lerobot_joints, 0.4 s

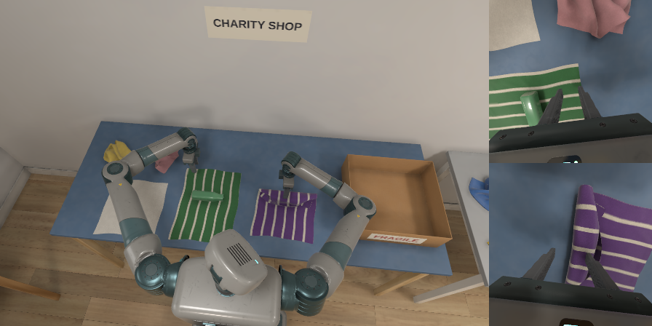R joints 69 35 -76 98 73 -94 -31, 618 -187 874, 0 0 -100, -100 -1 0, 77. L joints 88 40 -99 84 89 -79 -46, 685 289 902, 0 0 -100, 100 0 0, 39. Torso joints 732. Base. Camera -100 -79 2245, 53 7 -85, 11 -99 -2
{"right_j1.pos": 68.9, "right_j2.pos": 35.4, "right_j3.pos": -75.7, "right_j4.pos": 98.0, "right_j5.pos": 72.8, "right_j6.pos": -93.8, "right_j7.pos": -30.7, "right_grip.pos": 60, "left_j1.pos": 87.7, "left_j2.pos": 40.4, "left_j3.pos": -99.1, "left_j4.pos": 83.9, "left_j5.pos": 88.8, "left_j6.pos": -79.0, "left_j7.pos": -46.0, "left_grip.pos": 30, "t1.pos": 731.9, "forward.pos": 0.0, "left.pos": 0.0, "turn_left.pos": 0.0}

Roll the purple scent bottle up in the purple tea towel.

{"right_j1.pos": 68.6, "right_j2.pos": 35.9, "right_j3.pos": -75.7, "right_j4.pos": 99.2, "right_j5.pos": 72.8, "right_j6.pos": -93.9, "right_j7.pos": -30.0, "right_grip.pos": 60, "left_j1.pos": 87.7, "left_j2.pos": 40.4, "left_j3.pos": -99.1, "left_j4.pos": 83.9, "left_j5.pos": 88.8, "left_j6.pos": -79.0, "left_j7.pos": -46.0, "left_grip.pos": 30, "t1.pos": 731.7, "forward.pos": 0.0, "left.pos": 0.0, "turn_left.pos": 0.0}
